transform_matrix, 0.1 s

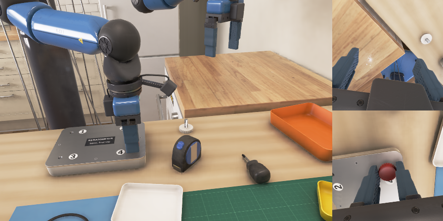R 594 -78 57, 0 0 -100, 82 -57 0, 29. L 589 246 206, 0 0 -100, 0 -100 0, 94. Base. Camera 983 -314 371, -67 58 -47, 67 74 -4
right matrix: 0.574 0.819 -0.003 0.594 0.819 -0.574 0.000 -0.078 -0.002 -0.002 -1.000 0.057; gripper: 0.029
left matrix: 1.000 0.000 0.000 0.589 0.000 -1.000 0.000 0.246 0.000 0.000 -1.000 0.206; gripper: 0.094
base: 0.000 0.000 0.000

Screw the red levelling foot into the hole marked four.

right matrix: 0.866 0.499 -0.003 0.594 0.499 -0.866 0.001 -0.078 -0.002 -0.002 -1.000 0.057; gripper: 0.039
left matrix: 1.000 0.000 0.000 0.589 0.000 -1.000 0.000 0.246 0.000 0.000 -1.000 0.205
